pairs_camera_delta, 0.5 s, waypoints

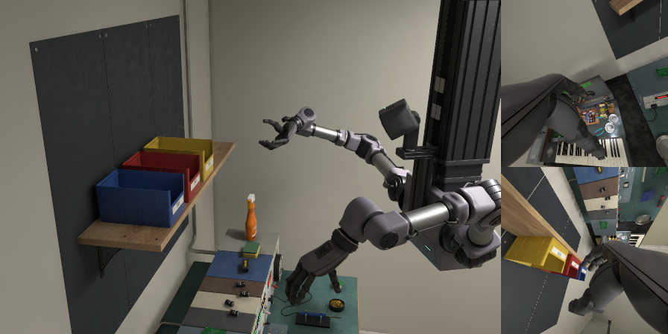R 56 -139 1994, -79 -18 -58, -13 98 -12, 70, tips 15 5 125, 24 89 125, 5 90 125, -15 90 122, -37 90 109. L 151 295 1193, 0 94 34, 98 -6 16, 96, tips 15 12 123, 26 -105 124, 5 -106 125, -16 -106 122, -40 -102 103. Base. Camera 705, 0 -94 -35

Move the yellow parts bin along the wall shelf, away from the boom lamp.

R: position x=-10 y=+8 z=-5 rotation rx=-13.3 ry=+1.1 rz=-3.8 grip=-15 thumb thumb_x=+0 thumb_y=+8 thumb_z=+0 index index_x=+0 index_y=-7 index_z=+0 middle middle_x=+0 middle_y=-6 middle_z=+0 ring ring_x=+1 ring_y=-6 ring_z=+0 little little_x=+1 little_y=-6 little_z=+0 | base forward=+0 left=-1 turn_left=+0.0
